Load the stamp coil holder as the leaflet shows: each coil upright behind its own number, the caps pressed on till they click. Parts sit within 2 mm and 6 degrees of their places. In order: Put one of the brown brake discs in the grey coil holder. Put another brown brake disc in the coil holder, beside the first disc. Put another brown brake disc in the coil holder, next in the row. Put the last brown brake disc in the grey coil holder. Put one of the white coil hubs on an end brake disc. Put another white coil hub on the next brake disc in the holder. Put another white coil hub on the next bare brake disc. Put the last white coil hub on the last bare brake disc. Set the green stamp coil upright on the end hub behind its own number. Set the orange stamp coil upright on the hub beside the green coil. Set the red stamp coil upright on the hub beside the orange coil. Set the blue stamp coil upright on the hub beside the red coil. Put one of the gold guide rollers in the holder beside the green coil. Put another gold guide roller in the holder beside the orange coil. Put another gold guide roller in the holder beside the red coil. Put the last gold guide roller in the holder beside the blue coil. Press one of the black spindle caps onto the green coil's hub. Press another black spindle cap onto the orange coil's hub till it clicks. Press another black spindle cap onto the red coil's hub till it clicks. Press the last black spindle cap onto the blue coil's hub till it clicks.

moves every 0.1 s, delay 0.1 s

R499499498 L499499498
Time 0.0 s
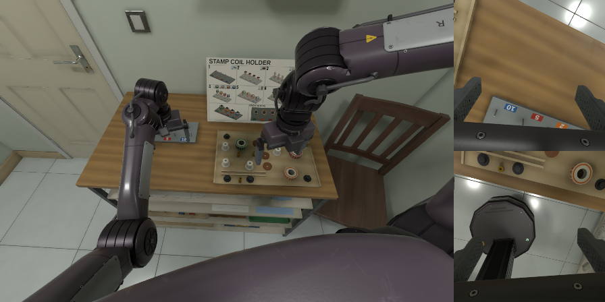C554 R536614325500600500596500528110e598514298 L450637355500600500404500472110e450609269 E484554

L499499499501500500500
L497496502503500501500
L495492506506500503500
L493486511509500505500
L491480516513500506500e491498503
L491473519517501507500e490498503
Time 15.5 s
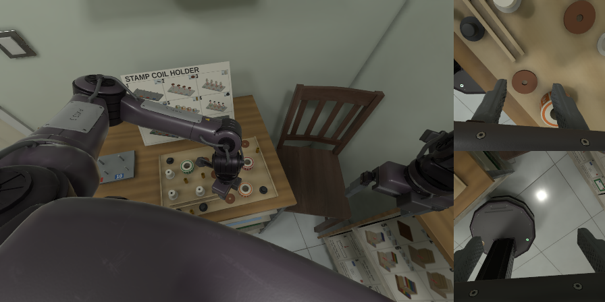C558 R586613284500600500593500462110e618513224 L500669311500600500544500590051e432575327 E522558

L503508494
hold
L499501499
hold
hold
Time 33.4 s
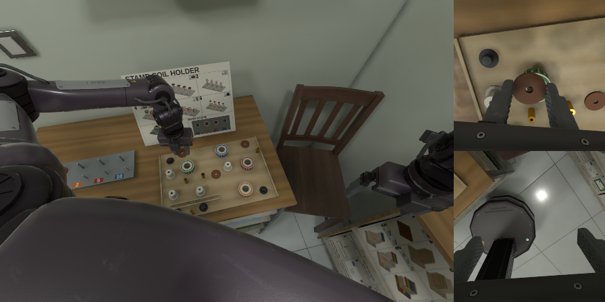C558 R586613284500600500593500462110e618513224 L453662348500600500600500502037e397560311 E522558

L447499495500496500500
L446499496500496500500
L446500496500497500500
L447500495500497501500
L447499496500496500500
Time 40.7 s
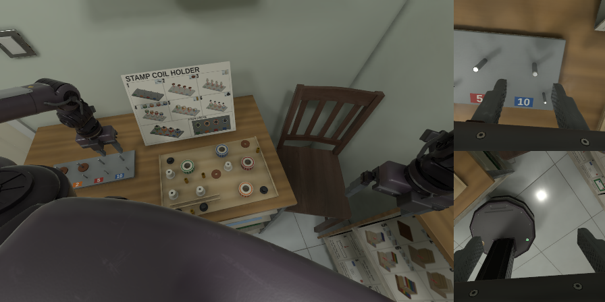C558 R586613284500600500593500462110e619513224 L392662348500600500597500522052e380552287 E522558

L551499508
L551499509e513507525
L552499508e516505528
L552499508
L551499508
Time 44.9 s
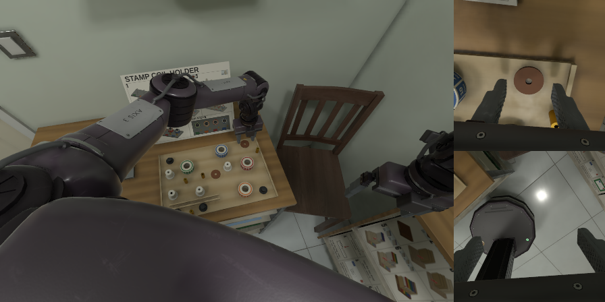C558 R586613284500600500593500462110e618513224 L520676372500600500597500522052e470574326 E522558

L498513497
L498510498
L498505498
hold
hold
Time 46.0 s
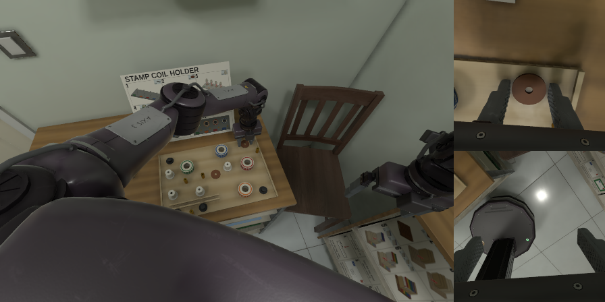C558 R586613284500600500593500462110e618513224 L520681371500600500597500522037e474578323 E522558

hold
hold
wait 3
L498488498
L497475498
L493466498
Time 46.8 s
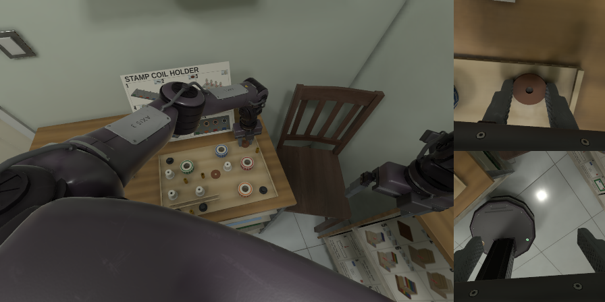C558 R586613284500600500593500462110e617513223 L520680371500600500597500522037e473577324 E522558

L487463496
L475468494
L463478492
L454488491e451490504
L449494491
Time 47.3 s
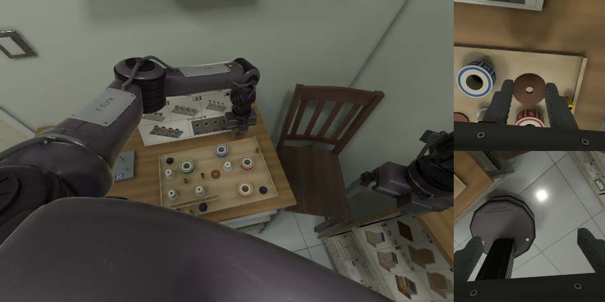C558 R586613284500600500593500462110e617513223 L510663369500600500597500522037e452568331 E522558

L448498490
L449500490
L449500490
L449500490
L449499490
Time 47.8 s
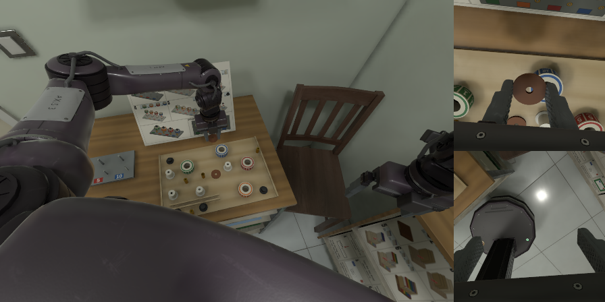C558 R586613284500600500593500462110e618513223 L483662365500600500597500522037e425564328 E522558

L449499490
L449500491
L450500491
L450499490
L450499490
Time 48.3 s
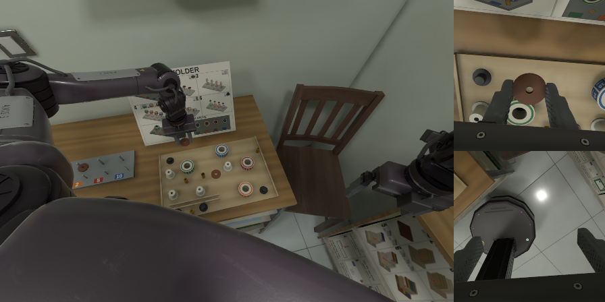C558 R586613284500600500593500462110e618513224 L455662360500600500597500522037e404561317 E522558

L450499490
L449499490
L449500490
L450500490
L450499490
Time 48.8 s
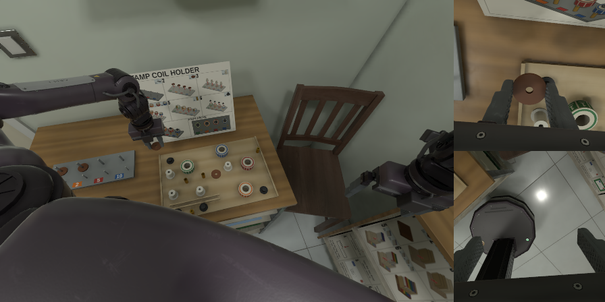C558 R586613284500600500593500462110e618513224 L427662355500600500598500522037e389557302 E522558

L450499490
L450499490
L450499491
L450499490500499500500
L450499490
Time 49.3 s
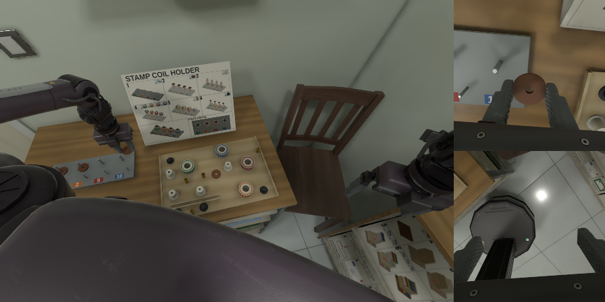C558 R586613284500600500593500462110e618513224 L399662350500600500597500522037e382553290 E522558

L451500490
L454502491
L463506493
L474510494
L487512496
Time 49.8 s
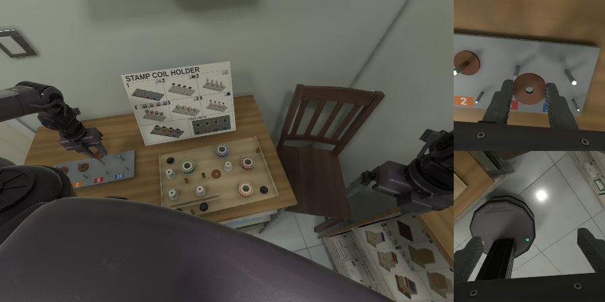C558 R586613284500600500593500463110e619513224 L374664346500600500597500523037e380551285 E522558

L496511498
L501506499
hold
hold
L500499499
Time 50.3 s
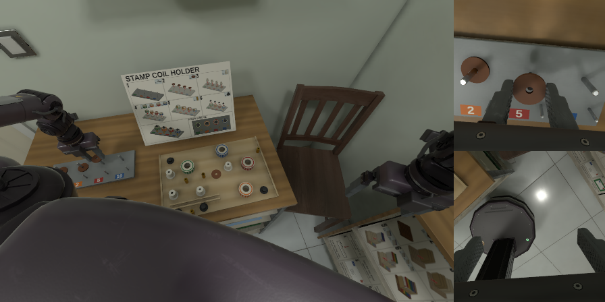C558 R586613284500600500593500462110e619513224 L370669345500600500597500523037e380553287 E522558

hold
hold
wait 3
L503498499
hold
L502499499
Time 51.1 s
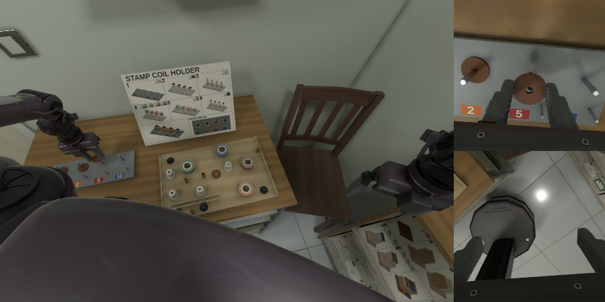C558 R586613284500600500593500462110e619513224 L371668346500600500597500523037e381553287 E522558

hold
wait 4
L500500498
L500503498
L500504499
L501504499
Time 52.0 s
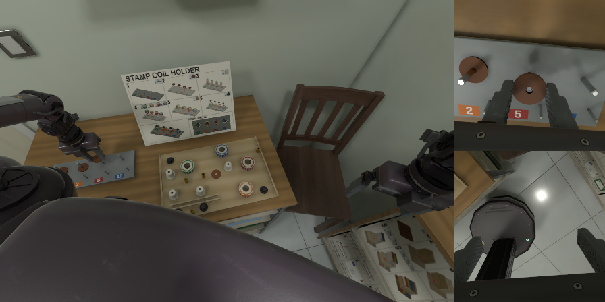C558 R586613284500600500593500462110e619513224 L371669345500600500597500523037e381553287 E522558

L501505499
L500505499
L500504499
L501504498
L501505498
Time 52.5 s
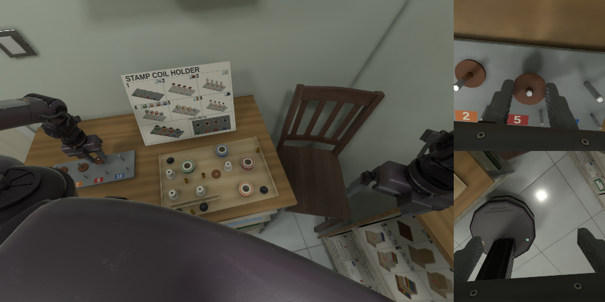C558 R586613284500600500593500462110e619513224 L371672346500600500597500523037e381554289 E522558

L501505499
L501504499
L500504499
L500505499
L500505499
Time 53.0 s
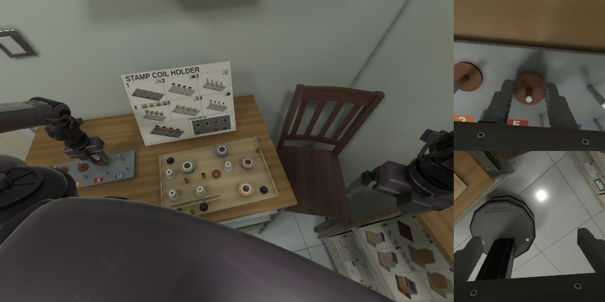C558 R586613284500600500593500462110e619513224 L371676346500600500597500523037e382555291 E522558

L501504499
L501504499
L500504499
L500504499501500500514
L501503498
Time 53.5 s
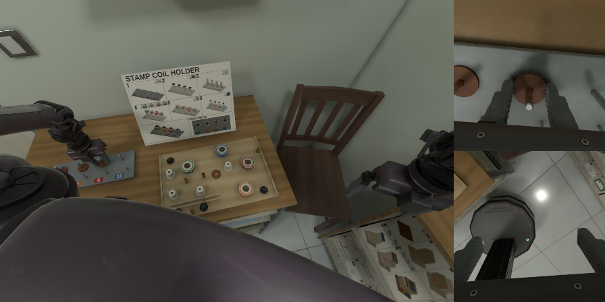C558 R586613284500600500593500462110e619513224 L371679346500600500597500523037e383557292 E522558

hold
hold
hold
hold
L500487499
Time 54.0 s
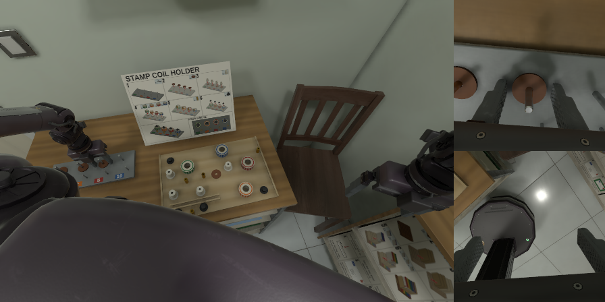C558 R586613284500600500593500462110e619513224 L371680345500600500597500523051e383557292 E522558

L500474499
L501467499500501500500
L506467498
L518473497500502500500
L532481496499503500500
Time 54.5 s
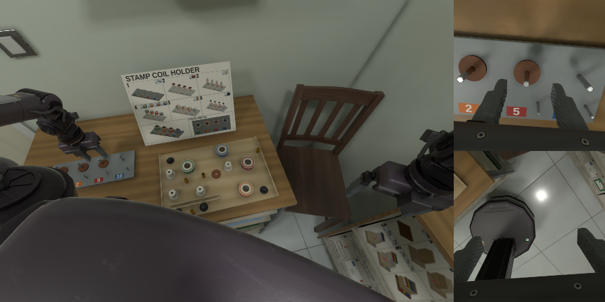C558 R586613284500600500593500462110e619513224 L373666345500600501598500522051e380552286 E522558

L544489495499504500500
L551495495500505500500
L553498494500505500500
L553499493500505500500
L553499493500506500500
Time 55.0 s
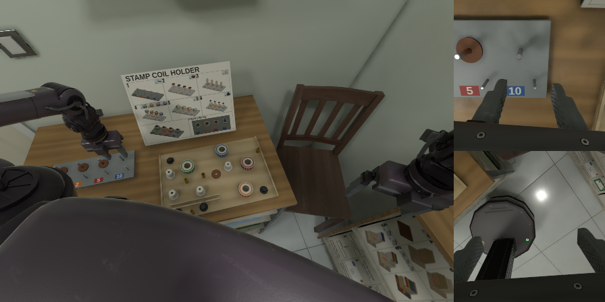C558 R586613284500600500593500462110e618513224 L398662343500600500599500513051e379550284 E522558

L553499494500506500500
L554500494500506499500
L554500494500506499500
L553499494500506500500
L553499494500506500500e516511528
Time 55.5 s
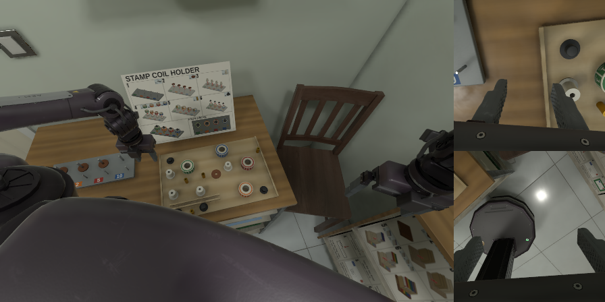C558 R586613284500600500593500462110e618513224 L427662340500600500600500502051e383554292 E522558

L553499494500506500500
L553498495500506500500
L553499493500506500500
L553499494500506500500
L553500493500505500500
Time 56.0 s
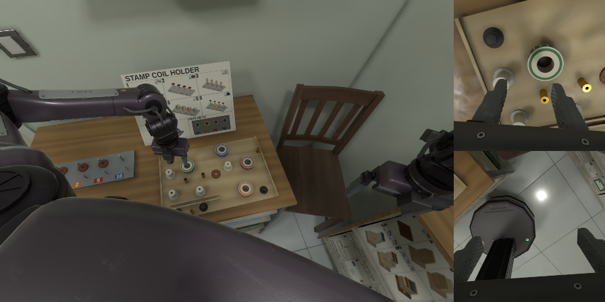C558 R586613284500600500593500462110e618513224 L456662338500600500600500490051e394561307 E522558

L552500494500505500500
L552503494500505500500
L549507495500505500500
L538514495500504500500e536511517
L525519496500502499500
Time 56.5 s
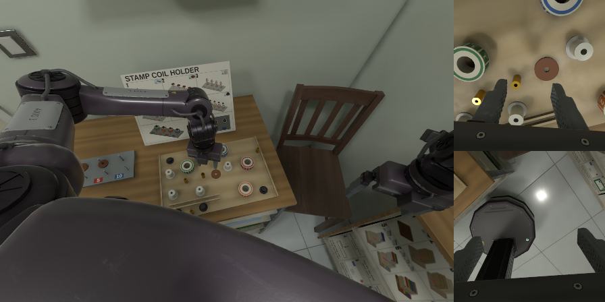C558 R586613284500600500593500462110e618513224 L484664335500600500598500481051e414569322 E522558

L512518498
L502515498
L499508499
hold
hold
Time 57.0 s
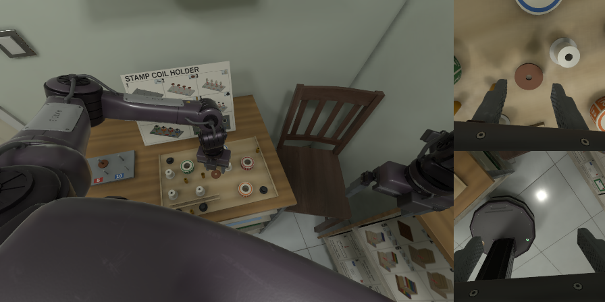C558 R586613284500600500593500462110e618513224 L489672334500600500598500480051e422573324 E522558

hold
hold
hold
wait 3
L498500499
hold
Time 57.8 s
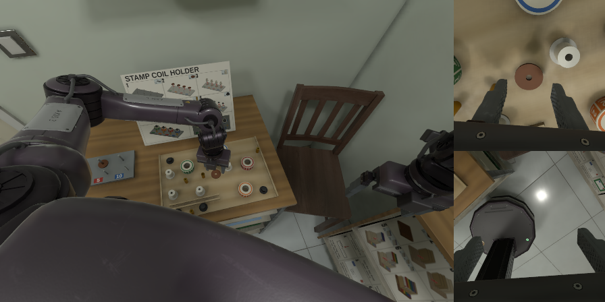C558 R586613284500600500593500462110e618513224 L489672334500600500598500480051e421573324 E522558

hold
hold
L500509499
L500518499
L500520499
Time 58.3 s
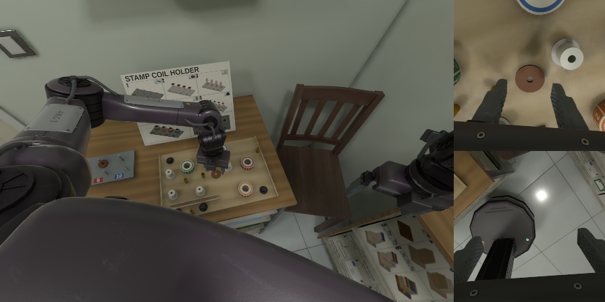C558 R586613284500600500593500462110e618513224 L488675334500600500598500480051e421574324 E522558

L500517499
L500510499
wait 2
L499499499500500500460
L499499499500500500460
L499499500501500500460
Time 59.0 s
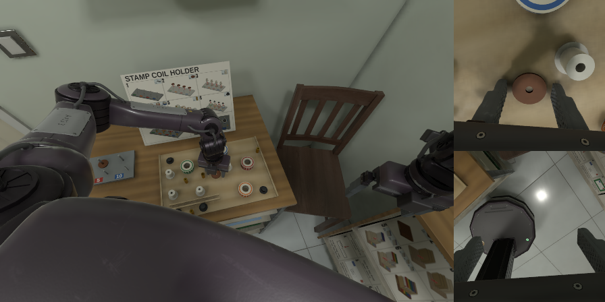C558 R586613284500600500593500462110e618513224 L488681334500600499598500480051e423577324 E522558

hold
L500500499500500500460
L500500499500500500490
L500500499500501500490
L499500499500501500490
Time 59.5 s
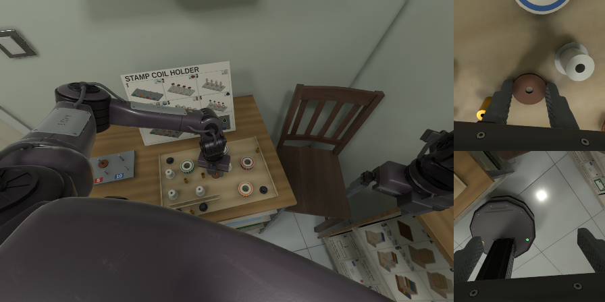C558 R586613284500600500593500462110e618513224 L489681334500600500598500480037e423577324 E522558

L499500499500500500500
hold
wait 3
L499487499
L499474499
L496465500500499500500
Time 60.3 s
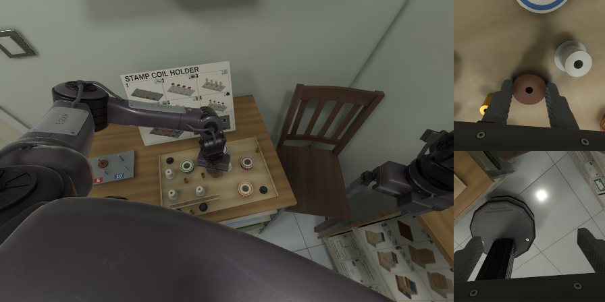C558 R586613284500600500593500462110e618513224 L488677334500600500598500479037e423576324 E522558

L489464500500497500500
L476469503500496500500
L462479505499495500500
L452488507499494500500
L447496508500494500500
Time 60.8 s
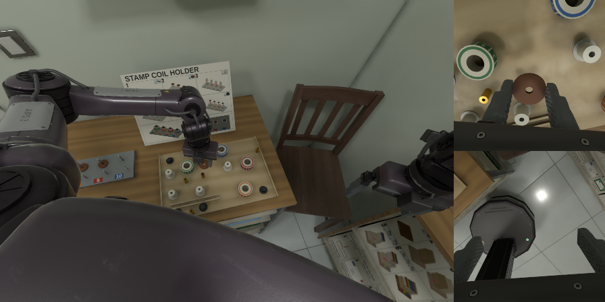C558 R586613284500600500593500462110e618513224 L476662336500600500599500486037e410568320 E522558

L447499508500494500500
L447499507500493500500
L448499508500493500500
L448500508500493500500
L447500508500493501500
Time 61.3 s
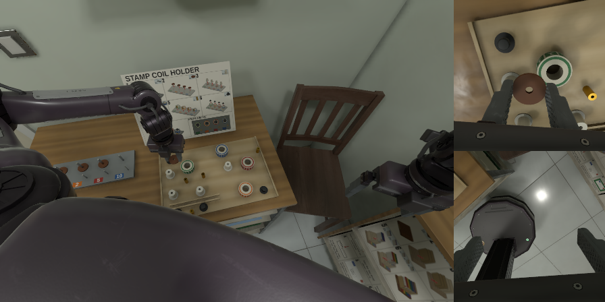C558 R586613284500600500593500462110e618513224 L447662341501600500600499499037e392561306 E522558

L447499507500493501500
L447499507501493500500
L447499507501493500500
L448499507500493500500
L448500507500493500500
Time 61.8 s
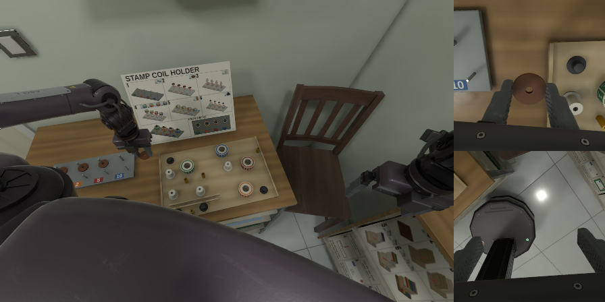C558 R586613284500600500593500462110e618513224 L418662346500600500599500512037e383555293 E522558

L449501507500494500500
L452502507501495501500
L460506506501496501500
L472509504500497500500
L486512501
